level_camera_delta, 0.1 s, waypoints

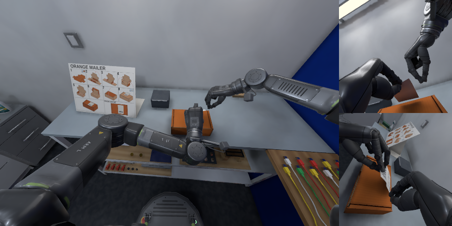R 213 408 433, -13 99 5, -91 -14 40, 0, tips 15 42 124, 24 50 125, 6 50 125, -10 42 60, -21 41 54. L 140 392 385, 26 48 83, 12 84 -53, 0, tips 15 -39 124, 24 -48 125, 6 -51 124, -10 -43 56, -22 -42 51. Base. Head 1 45. Camera 1402, 0 73 69, 100 0 0

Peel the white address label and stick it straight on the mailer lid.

R501499500501501501501t500502499i500498500m500499499r500500500l500499499 L500500500500500501500t502488496i499503498m499505497r500500500l501501501 B500500500 E498500
